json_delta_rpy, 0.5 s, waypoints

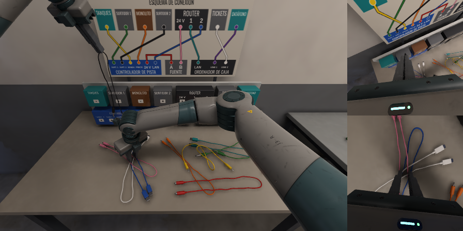R 581 197 21, 18 19 -97, 71 -70 0, 21. L 772 300 463, 48 -15 -86, -29 -96 1, 2. Base. Head 0 36. Camera 140 1 589, 81 0 -59, 0 -100 0

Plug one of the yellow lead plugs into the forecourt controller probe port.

{"right": {"position": {"x": -0.2, "y": -0.3, "z": -3.3}, "rotation": {"roll": -0.2, "pitch": 0.1, "yaw": 0.1}, "grip": 0.16}, "left": {"position": {"x": 0.3, "y": 1.1, "z": 60.5}, "rotation": {"roll": -1.1, "pitch": -4.8, "yaw": 0.3}, "grip": 0.00}, "base": {"forward": 0.0, "left": -0.1, "turn_left": 0.0}}
